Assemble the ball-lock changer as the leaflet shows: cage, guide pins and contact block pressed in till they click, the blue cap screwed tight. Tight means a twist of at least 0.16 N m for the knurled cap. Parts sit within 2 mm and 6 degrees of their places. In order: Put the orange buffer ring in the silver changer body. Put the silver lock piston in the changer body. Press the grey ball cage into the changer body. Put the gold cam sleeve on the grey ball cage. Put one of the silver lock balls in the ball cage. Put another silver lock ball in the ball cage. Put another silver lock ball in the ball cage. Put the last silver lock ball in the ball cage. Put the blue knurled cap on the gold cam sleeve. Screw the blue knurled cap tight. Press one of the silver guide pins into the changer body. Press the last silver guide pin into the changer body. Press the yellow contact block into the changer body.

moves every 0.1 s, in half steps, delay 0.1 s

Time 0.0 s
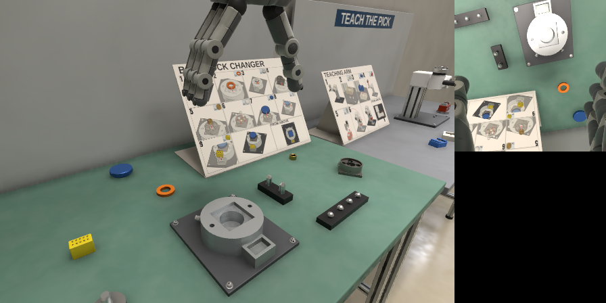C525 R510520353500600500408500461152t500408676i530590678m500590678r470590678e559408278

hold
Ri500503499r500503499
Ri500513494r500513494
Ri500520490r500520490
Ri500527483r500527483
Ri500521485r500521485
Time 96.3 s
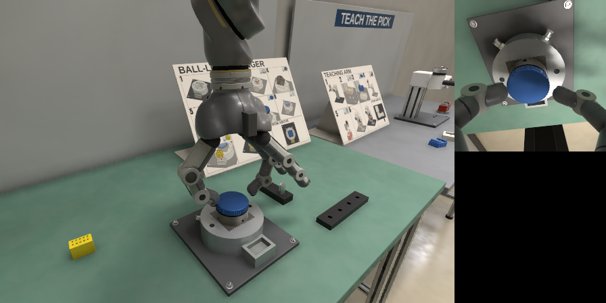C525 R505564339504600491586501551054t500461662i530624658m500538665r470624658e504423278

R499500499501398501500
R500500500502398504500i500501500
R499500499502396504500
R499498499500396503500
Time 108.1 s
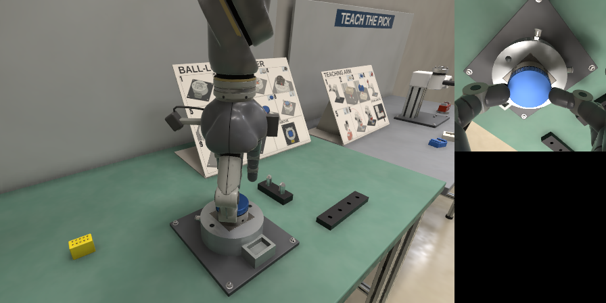C525 R504566339500600499523501597045t500464660i530601674m500532661r470595676e516416283

R503502500500604500500e456520469
R503502500500604500500
R501502499501604499500
R501502499500604497500
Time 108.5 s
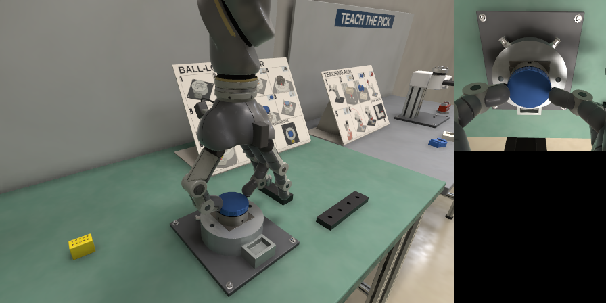C525 R505566339499600499587501550045t500464660i530600674m500532661r470595676e507421276

R501502499500604497500
R501502499501604499500
R501502499501604499500
R501502499499604499500
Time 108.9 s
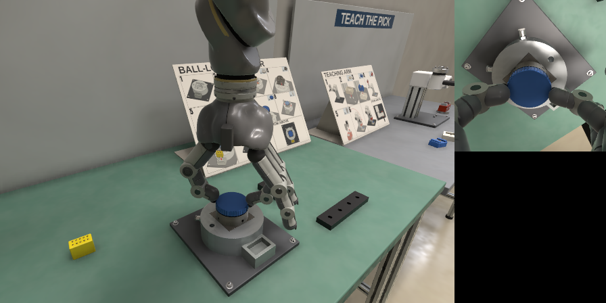C525 R505566339499600500596500471045t500464660i530600674m500532661r470595676e497427269

R500502500499596499500
R501502501500558500500
R501502501501518499500
hold
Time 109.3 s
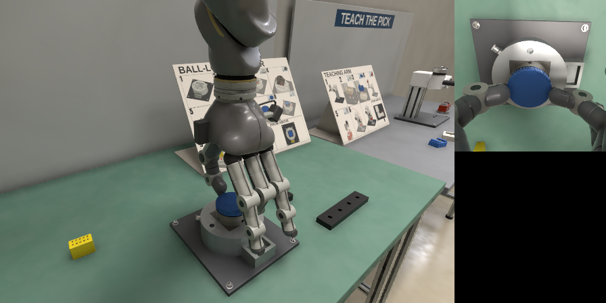C525 R504566339499600500558501418045t500464660i530600674m500532661r470595676e489435263

R501502501499498499500
hold
hold
Rt500515493m500478491
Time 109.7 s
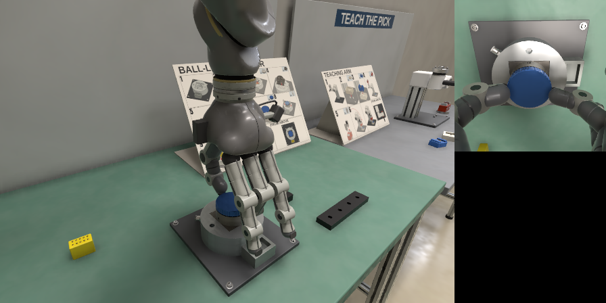C525 R504566339500600500557500418045t500464660i530600674m500532661r470595676e489435263

R503502500t500505498m500492498
Rt500499501m500501500
Rt500498502m500502500
Rt500496506m500504500
Rt500497505m500504501
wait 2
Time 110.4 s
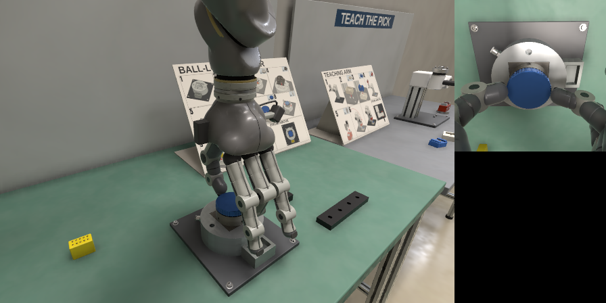C525 R505566339500600500557500418052t500460665i530600674m500535661r470595676e489435263

R500500500t500499501
R500498500t500501499
R500494500500498500500t500503496
R500490500500488500500t500504495
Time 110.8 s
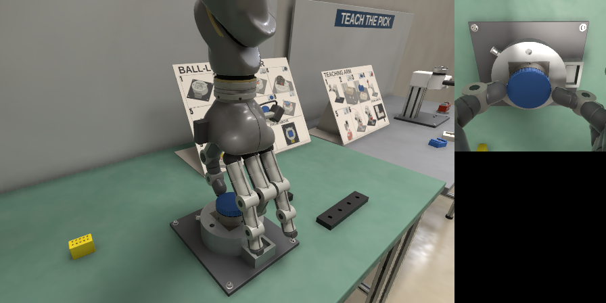C525 R505566339500600500557500418054t500459666i530600674m500536662r470595676e489435263

R501490499500474500500t500502498
R501496501500450500500t500500499i500512493m500502503r500515492
R501500501500424500500t500498500i500518488r500520489
R501500501500406500500i500516488m500501502r500522486
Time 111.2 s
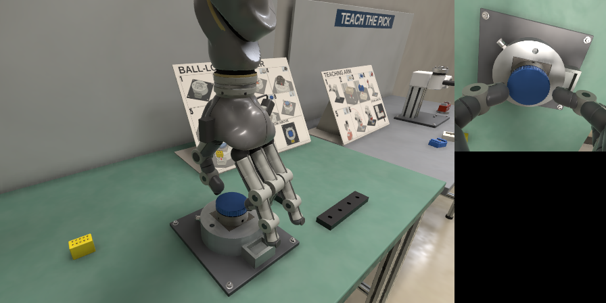C525 R505564339500600500579500439052t500462662i530607671m500538664r470603673e492432264

R501498501500398500500i500512490r500515489
R500498503500396500500i500508493r500510492
R500500503499394501500i500506495r500506495
R500500503499394501500
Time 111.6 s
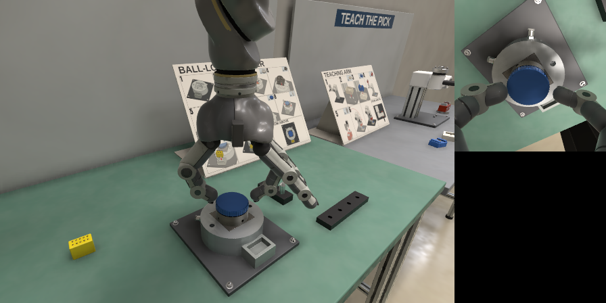C525 R505564339500600500599500514054t500460663i530622659m500538665r470622659e502423271

R499498501500394500500r500502498
R499498501500394500500i500501499
R499500501500394500500
R499500501499394501500
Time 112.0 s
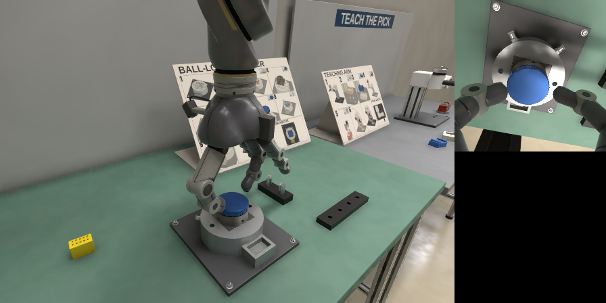C525 R505564340500600500556500583054t500460663i530624657m500538665r470624657e512418279

R499500499499396501500e533488524
R499498499500394500500
R499500499500394500500
R499500501500394500500
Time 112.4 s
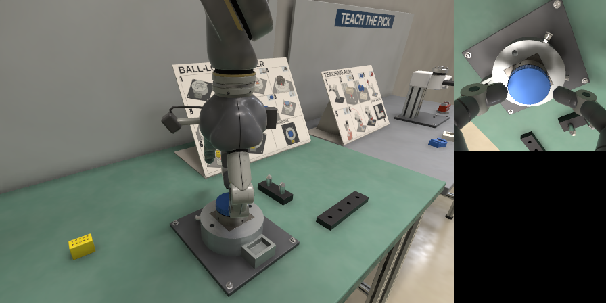C525 R504564339500600500476500597054t500460663i530624657m500538665r470625657e519415284

R500500500500394500500
R499500499499396501500
R499500499499396501500
R500500497500394500500
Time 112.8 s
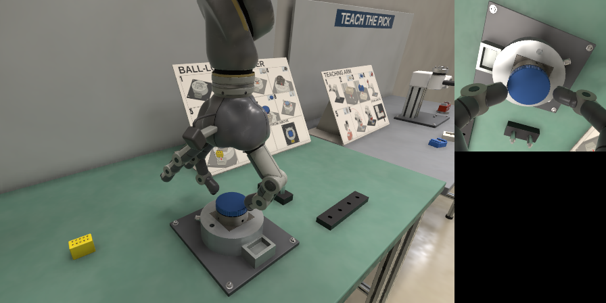C525 R504564339500600500412500548054t500460663i530624657m500538665r470625657e527413289

R500500497500394500500
R500502497500394500500
R501504499500396500500e521502519
R501508499500396500500
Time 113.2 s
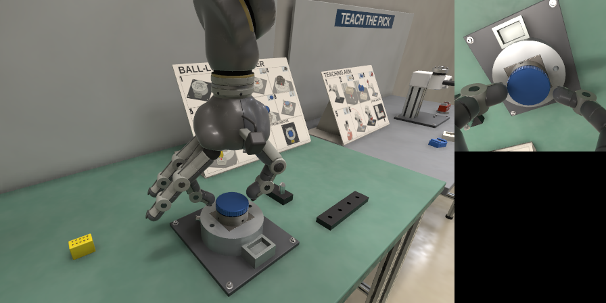C525 R504565339500600500403500477054t500460663i530624657m500538665r470625657e534412294

R501510499500402500500
R503508500500440500500
hold
R499500499
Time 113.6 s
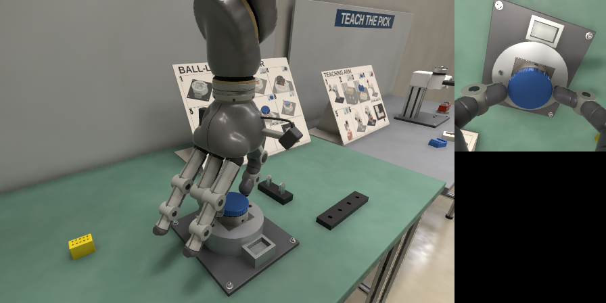C525 R504566339500600500439500421054t500460663i530624657m500538665r470625657e538413298

R499498499500502500500
hold
R500496500
R499494499
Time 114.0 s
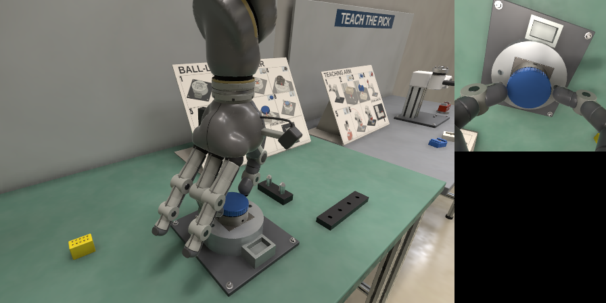C525 R504566339500600500439500421054t500460663i530624657m500538665r470625657e538413298

R500498500
R500504500
hold
hold
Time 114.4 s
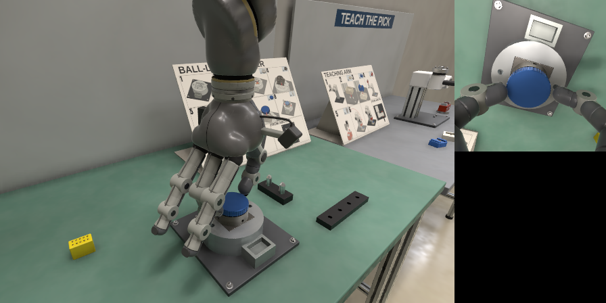C525 R504566339500600500438500421054t500460663i530624657m500538665r470625657e538413298

hold
Rt500502497m500495495
Rt500505495m500494495
hold
Rm500496499
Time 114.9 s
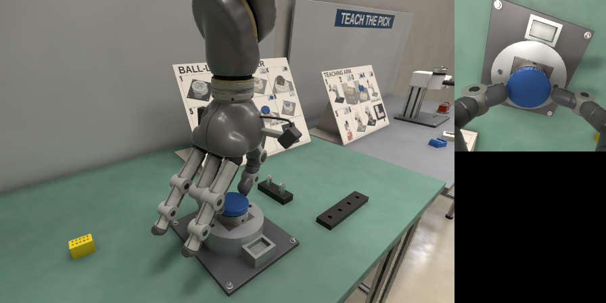C525 R504566339500600500438500421050t500461661i530624657m500535662r470625657e538413298

Rt500500501m500499500
Rt500502503i500498502m500494498r500498502
Rt500510500i500494505m500484493r500493506
Rt500517496i500493506m500474487r500493506
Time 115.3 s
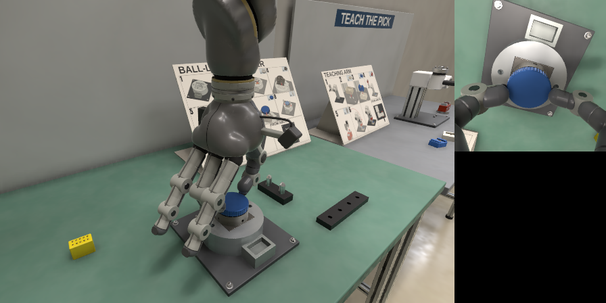C525 R504566339500600500438500421046t500463659i530624657m500532660r470624657e538413298

Rt500518494i500492506m500473486r500492506
Rt500519491i500492506m500471486r500492506
R500502500499506501500i500492506r500492506
R500502500499548501500i500492505r500492505
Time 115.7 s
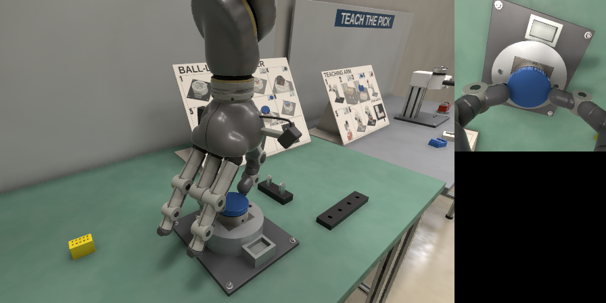C525 R504566339500600501438501421045t500463661i530615664m500531660r470615665e537413298

R499502501497592500500i500492505r500492505
R499502501497610500500i500492505r500492505
R499502501500614500500i500492505r500492505
R501502501500614500500i500492504r500492504e463502475
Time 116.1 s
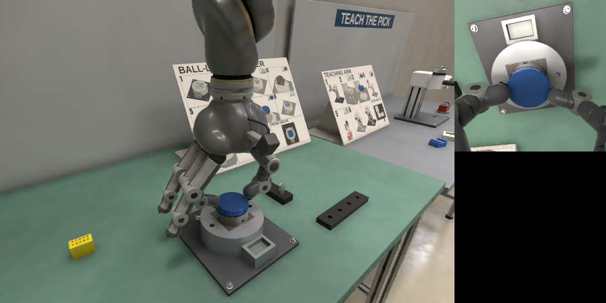C525 R504566339500600500405500468045t500463661i530605671m500532660r470605671e533413295

R501502501500614500500t500519490i500493503m500472486
R501502501500614500500
R501502501500614500500i500497502r500497501
R501502501500612500500
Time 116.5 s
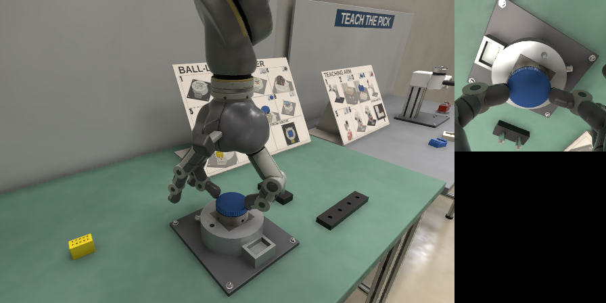C525 R504566339500600499416500554045t500463661i530597675m500532660r470597675e526414290

R503502500501612499500
R503502500501612499500
R503502500500612500500
R501502499500614500500
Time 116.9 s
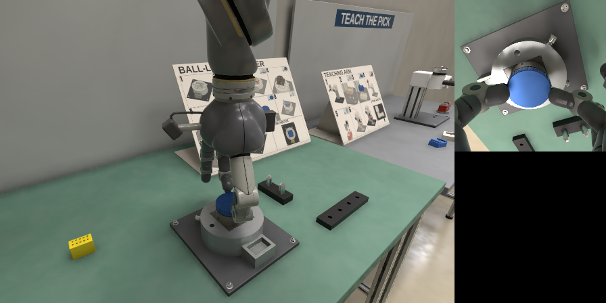C525 R504566339500600500487500599045t500463660i530595677m500532660r470595676e519416285

R501502499500612497500e451520467
R501502499499612499500
R501502499500612500500
R501502499500612500500
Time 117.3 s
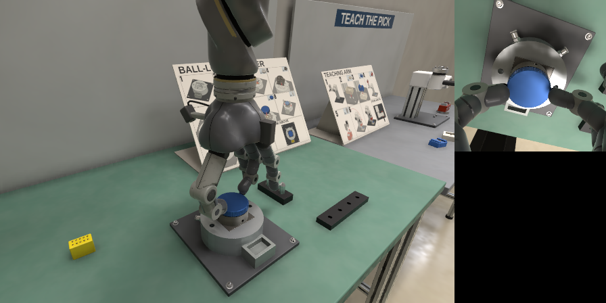C525 R505566339500600500569500573045t500463660i530595677m500532660r470595676e510419279

R501502499500612497500e447534464
R501502499499614499500
R501502499500614500500
R500502500501612499500
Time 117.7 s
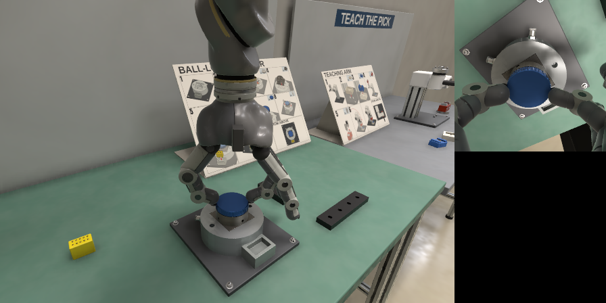C525 R505566339500600499600500494045t500463660i530595677m500532660r470595676e499426271

R500502500501604499500
R499502499500566500500
R500502500500524500500
hold
